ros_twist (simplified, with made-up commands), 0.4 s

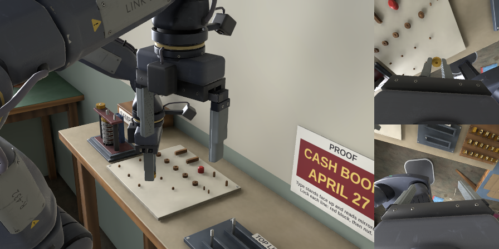R 232 -306 300, 0 0 -100, 0 -100 0, 110. L 444 -48 59, -1 0 -100, -81 -58 0, 23. Camera -198 -657 567, 72 56 -41, 62 -79 0

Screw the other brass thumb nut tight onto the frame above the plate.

right_twist: {linear: {x: 0.000, y: 0.000, z: 0.000}, angular: {x: 0.00, y: 0.00, z: 0.00}}
right_gripper: {position: 0.110}
left_twist: {linear: {x: 0.046, y: 0.100, z: 0.060}, angular: {x: 0.00, y: 0.00, z: 0.67}}
left_gripper: {position: 0.000}
